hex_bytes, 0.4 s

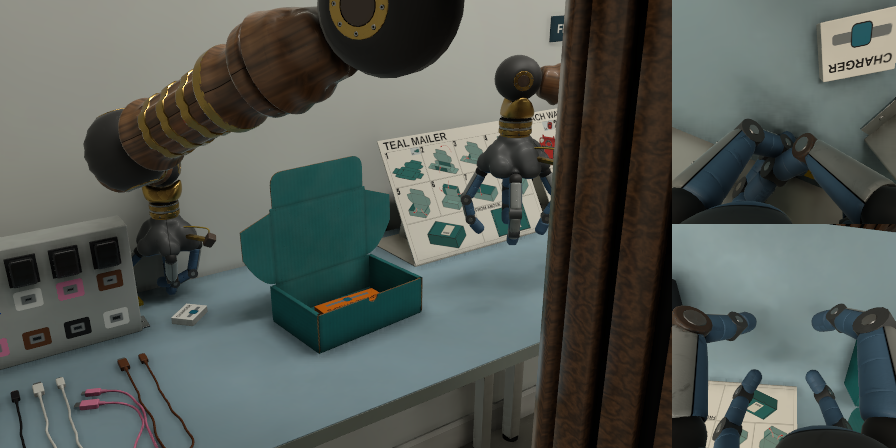R 322 437 1178, 0 100 0, -99 0 16, 95, tips 0 -57 178, 58 0 178, -1 57 178, -57 0 179. L -365 588 1228, -3 100 -1, 32 0 -95, 0, tips 0 -36 113, -20 1 134, -3 2 155, -133 0 165. Base. Camera 590, -1 34 94, 100 4 0

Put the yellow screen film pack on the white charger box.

7FD7FD8028008008008338008008008008008008008008008008008008E87E87DE7F383C815FFF8008008008008008008008008007D37ED7EB800800800
